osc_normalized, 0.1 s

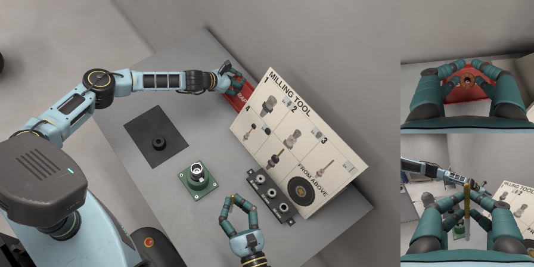R 372 -171 306, 43 90 0, 90 -43 0, 6, tips 19 -11 130, 19 11 131, -19 11 131, -19 -12 131. L 758 175 104, 80 -21 -56, -26 -97 0, 9, tips 18 14 128, 19 -10 127, -19 -21 130, -19 22 131. Base. Camera 169 -318 1189, 28 35 -89, 74 -67 -4

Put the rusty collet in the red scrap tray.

[0.000, 0.000, 0.000, 0.000, 0.000, 0.000, 1.00, 0.000, 0.000, 0.000, 0.000, 0.000, 0.000, 0.000, 0.000, 0.000, 0.000, 0.000, 0.000, 0.000, 0.001, -0.058, 0.000, 0.000, 0.000, 0.85, 0.000, 0.000, 0.000, 0.000, 0.000, 0.000, 0.000, 0.000, 0.000, 0.000, 0.000, 0.000, 0.000, 0.000, 0.000]
